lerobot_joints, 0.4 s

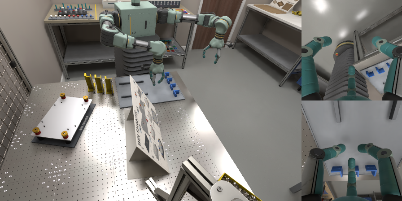R joints 97 15 -104 91 -112 94 89, 505 -33 88, 0 -1 -100, -74 67 -1, 31, tips 0 -24 147, 20 12 146, -21 12 147. L joints 88 63 -74 93 -138 131 -31, 487 425 178, 0 1 -100, 97 -23 0, 94, tips 0 55 146, 47 -27 147, -47 -27 147. Torso joints 324. Base. Camera 1299 -460 767, -65 33 -69, 40 91 6
{"right_j1.pos": 96.8, "right_j2.pos": 15.5, "right_j3.pos": -104.1, "right_j4.pos": 91.3, "right_j5.pos": -111.9, "right_j6.pos": 93.5, "right_j7.pos": 88.6, "right_grip.pos": 22, "right_thumb_x.pos": 0.0, "right_thumb_y.pos": -23.9, "right_thumb_z.pos": 146.6, "right_index_x.pos": 20.0, "right_index_y.pos": 11.6, "right_index_z.pos": 146.2, "right_middle_x.pos": -20.9, "right_middle_y.pos": 12.1, "right_middle_z.pos": 146.8, "left_j1.pos": 88.1, "left_j2.pos": 63.1, "left_j3.pos": -74.2, "left_j4.pos": 92.9, "left_j5.pos": -138.3, "left_j6.pos": 130.8, "left_j7.pos": -31.2, "left_grip.pos": 66, "left_thumb_x.pos": 0.0, "left_thumb_y.pos": 55.3, "left_thumb_z.pos": 146.5, "left_index_x.pos": 47.3, "left_index_y.pos": -27.4, "left_index_z.pos": 146.5, "left_middle_x.pos": -47.1, "left_middle_y.pos": -27.3, "left_middle_z.pos": 146.7, "t1.pos": 324.0, "forward.pos": 0.0, "left.pos": 0.0, "turn_left.pos": 0.0}

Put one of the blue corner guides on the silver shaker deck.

{"right_j1.pos": 94.0, "right_j2.pos": -1.8, "right_j3.pos": -105.1, "right_j4.pos": 75.5, "right_j5.pos": -109.2, "right_j6.pos": 91.0, "right_j7.pos": 65.3, "right_grip.pos": 22, "right_thumb_x.pos": 0.0, "right_thumb_y.pos": -23.7, "right_thumb_z.pos": 146.0, "right_index_x.pos": 20.4, "right_index_y.pos": 11.7, "right_index_z.pos": 146.3, "right_middle_x.pos": -20.9, "right_middle_y.pos": 11.7, "right_middle_z.pos": 146.2, "left_j1.pos": 88.1, "left_j2.pos": 63.1, "left_j3.pos": -74.2, "left_j4.pos": 93.0, "left_j5.pos": -138.3, "left_j6.pos": 130.9, "left_j7.pos": -31.2, "left_grip.pos": 66, "left_thumb_x.pos": 0.0, "left_thumb_y.pos": 55.3, "left_thumb_z.pos": 146.4, "left_index_x.pos": 47.9, "left_index_y.pos": -27.8, "left_index_z.pos": 146.5, "left_middle_x.pos": -46.8, "left_middle_y.pos": -27.4, "left_middle_z.pos": 145.9, "t1.pos": 323.9, "forward.pos": 0.2, "left.pos": 0.0, "turn_left.pos": 0.0}
